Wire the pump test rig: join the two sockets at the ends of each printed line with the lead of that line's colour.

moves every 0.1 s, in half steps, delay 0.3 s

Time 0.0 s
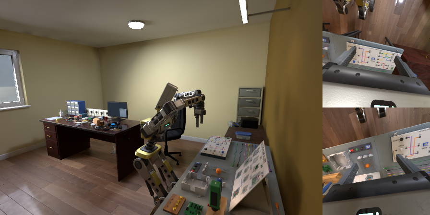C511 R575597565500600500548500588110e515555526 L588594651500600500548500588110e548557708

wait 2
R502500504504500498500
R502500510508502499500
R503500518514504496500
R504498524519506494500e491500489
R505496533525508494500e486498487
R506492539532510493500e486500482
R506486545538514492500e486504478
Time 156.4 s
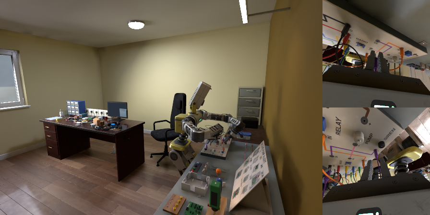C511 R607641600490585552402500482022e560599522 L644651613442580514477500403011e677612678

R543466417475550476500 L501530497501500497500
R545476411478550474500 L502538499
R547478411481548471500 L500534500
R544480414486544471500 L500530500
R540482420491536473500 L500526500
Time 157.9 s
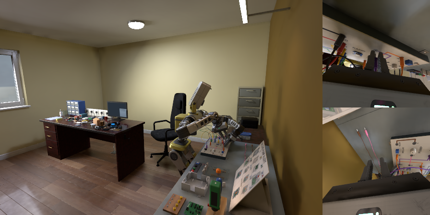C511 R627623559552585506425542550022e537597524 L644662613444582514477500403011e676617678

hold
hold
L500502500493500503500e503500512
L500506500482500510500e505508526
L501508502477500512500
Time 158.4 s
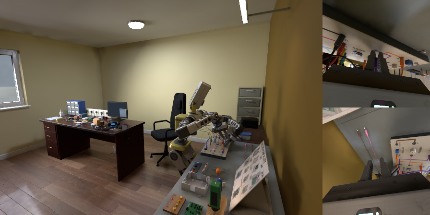C511 R627623559552585506425542550022e537597524 L644662613444582514477500403011e676617678

L501508502482500510500
L500508500
L500510500498500501500
L500514500
L500520500
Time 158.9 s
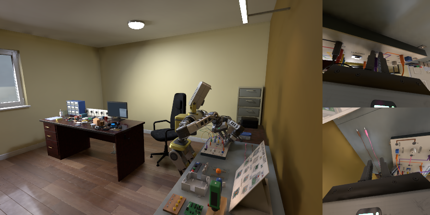C511 R627623559552585506425542550022e537597524 L644664613438578502477485404011e677620684

L500524500
L500528500
L502502499500500500500
hold
L500502500499500498500
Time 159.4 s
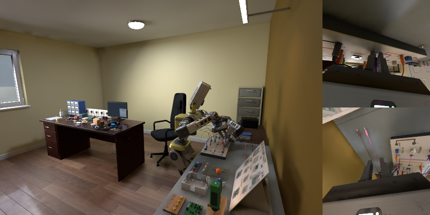C511 R627623559552585506425543550022e537597524 L644664613437578502477484404011e677620684

hold
hold
hold
hold
hold
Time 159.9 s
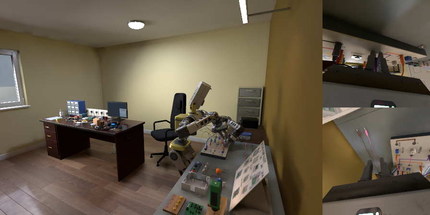C511 R627623559552585506425542550022e537597524 L645663613437578502477484404011e677620684

hold
hold
hold
hold
hold
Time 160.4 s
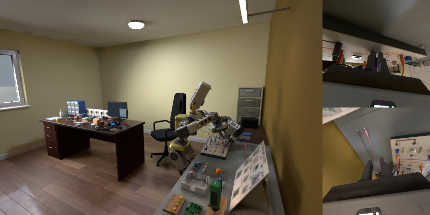C511 R627623559552585506425542550022e537597524 L645663613437578502477484404011e677620684

hold
hold
hold
hold
hold
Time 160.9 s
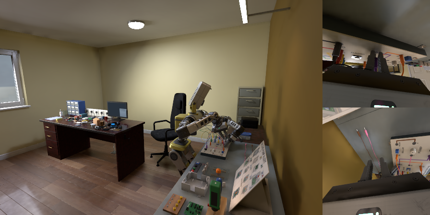C511 R627623559552585506425542550022e537597524 L645663613437578502477484404011e677620684

hold
hold
hold
hold
hold
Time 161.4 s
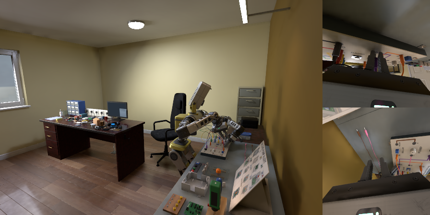C511 R627623559552585506425542550022e537597524 L645663613437578502477484404011e677620684

hold
hold
hold
hold
hold
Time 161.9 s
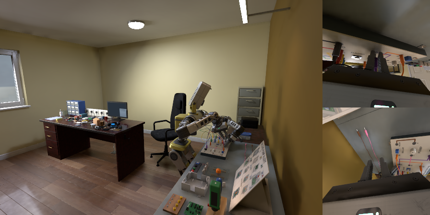C511 R627623559552585506425542550022e537597524 L645663613437578502477484404011e677620684

hold
hold
hold
hold
hold
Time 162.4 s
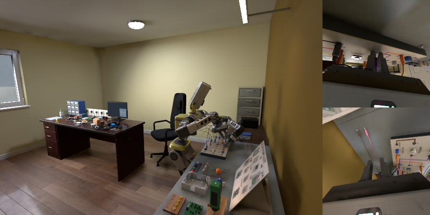C511 R627623559552585506425542550022e537597524 L645663613437578502477484404011e677620684

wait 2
L498502501501500497500
L497502499500500496500
L499504498
L500508500
L500512500
L500518500
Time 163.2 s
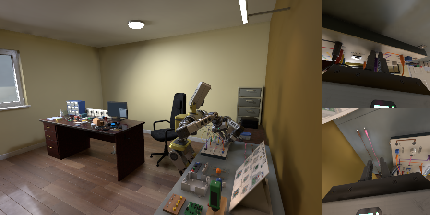C511 R627623559552585506425542550022e537597524 L644664613439579502477485404011e677620684

L500522500
L500528500
L500532500
L502502499500500500500
hold
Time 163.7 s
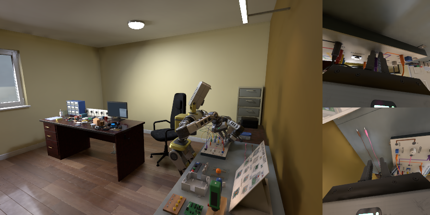C511 R627623559552585506425543550022e537597524 L644664613438579502477485404011e677620684

L500502500499500498500
hold
L498502501
hold
hold
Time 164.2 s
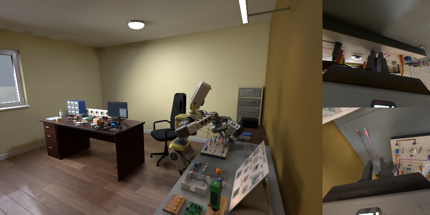C511 R627623559552585506425542550022e537597524 L645663613438579502477485404011e677621684

hold
hold
hold
hold
hold
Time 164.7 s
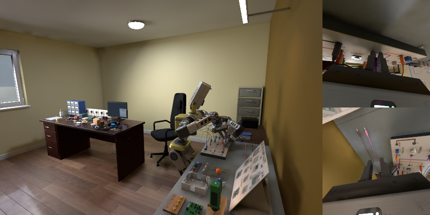C511 R627623559552585506425542550022e537597524 L645664613438579502477485404011e677621684

hold
hold
L498498501502498499500
L498474501502498495500
L502444499504496490500
L512424502514492477500
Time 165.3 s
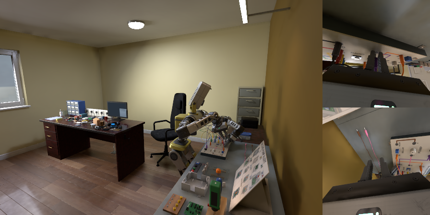C511 R627623559552585506425542550022e537597524 L644663613439579502477485404011e677620684

L523422503523486462500e504412474
L544438507527482451500
L561460511527478447500
L570480511523478447500
L572494511520478446500
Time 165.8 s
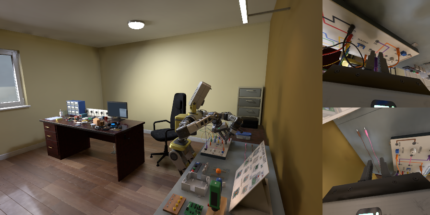C511 R627623559552585506425542550022e537597524 L650646614462592510486505401011e678603680

L570502511520478444500e486442482
L570504511517478443500e482438479
L570504511512478443500e482452479
L570508511511478443500
L570514511508480442500
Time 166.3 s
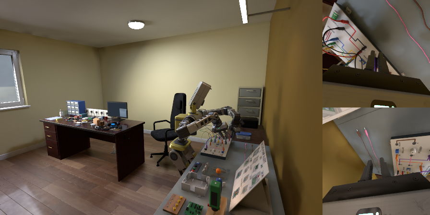C511 R627623559552585506425542550022e537597524 L669644617508596526516524404011e675587675

L567524510505480441500
L559546510503482440500
L550566509504484442500
L531580506501488452500
L514582503499494466500
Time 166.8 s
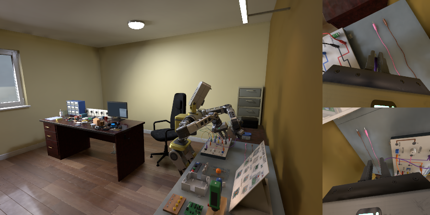C511 R627623559552585506425542550022e537597524 L687650620551578538546513412011e671585667

L503572501498498481500
L500554500e494534481
L499530498e496514491
hold
hold
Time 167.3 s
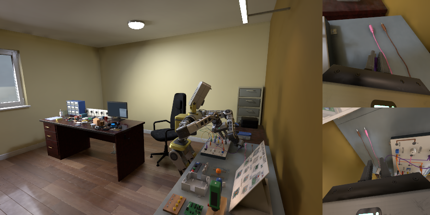C511 R627623559552585506425542550022e537597524 L692669621568561542553500415011e669598658

hold
L498502501501500502511
hold
hold
hold
L497498497500496500500
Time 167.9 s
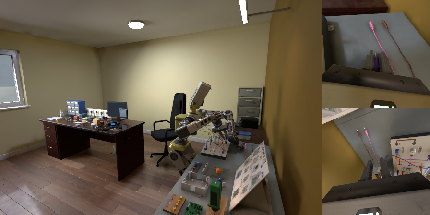C511 R627623559552585506425542550022e537597524 L692671621567561542553500415022e669599657

L487496490500492500500
L480496484500488500500
L476500484502486499500
L482504488502488499500
L491502495
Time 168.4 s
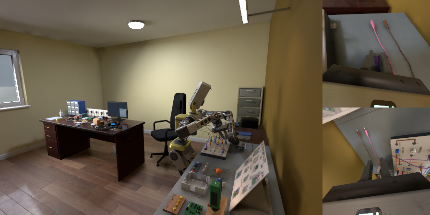C511 R627623559552585506425542550022e537597524 L689670619565561545557500418022e668600655

hold
hold
hold
hold
hold
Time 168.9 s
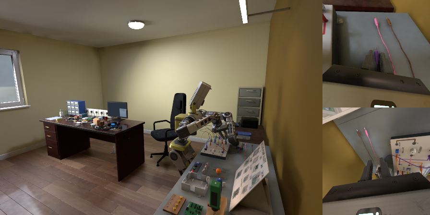C511 R627623559552585506425542550022e537597524 L687670618563560549561501421022e666601652

hold
L499500498500492500500
L497502497500482500500
L496502495500476500500
L496500495500478500500
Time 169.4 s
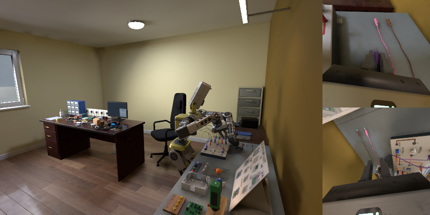C511 R627623559552585506425542550022e537597524 L687670618561560552565500424022e665602652

L497500499500486500500
hold
hold
L502500499500500500478
hold
